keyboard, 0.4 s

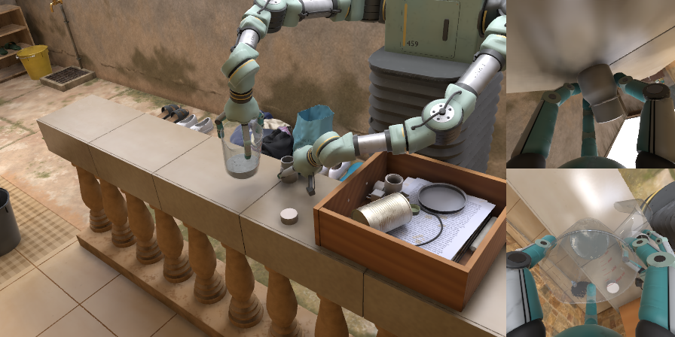R -109 658 1165, -11 97 23, 94 18 -30, 109, tips 0 -63 147, 51 31 147, -55 34 147. L 26 809 1212, -42 64 65, -83 3 -56, 42, tips 0 46 147, 14 -16 150, -14 -14 150. Camera 842, -7 55 84, 99 12 0

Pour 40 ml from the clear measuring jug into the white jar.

R> a10 f8 w3 k5 e27 j1 x15 L> x16
